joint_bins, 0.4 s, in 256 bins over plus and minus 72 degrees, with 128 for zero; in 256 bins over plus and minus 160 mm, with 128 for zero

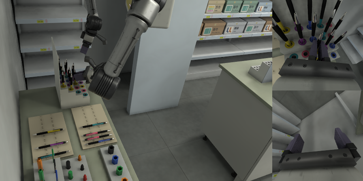R joints 64 48 -125 128 19 -71 114, 303 -220 143, 31 -4 -95, 13 99 0, 94. L joints 32 32 -108 110 -49 -83 -73, 331 82 127, 92 -16 -35, -17 -99 0, 8. Torso joints 566. Base. Camera 249 1186 871, -17 -79 -59, -98 12 12

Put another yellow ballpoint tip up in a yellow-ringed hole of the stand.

128 128 128 128 128 128 128 255 128 128 128 128 128 128 128 63 128 128 128 128
